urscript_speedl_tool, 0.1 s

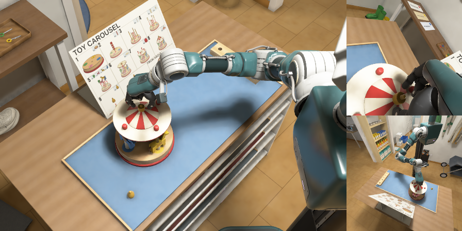R -96 958 694, 1 100 1, -99 1 14, 22, tips 15 21 124, 15 73 125, 6 43 73, -10 40 62, -22 40 57. Base. Camera 1193, 1 83 56, 100 -1 0

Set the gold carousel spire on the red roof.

speedl(in_tool([0.150, 0.008, 0.029, -0.07, 0.03, 0.10]), a=5)
rq_move(196)
set_thumb([0.000, 0.000, 0.000])
set_index([0.000, 0.000, 0.000])
set_middle([0.000, 0.000, 0.000])
set_ring([0.000, 0.004, 0.011])
set_little([0.000, 0.000, 0.000])
set_base([0.000, 0.000, 0.00])
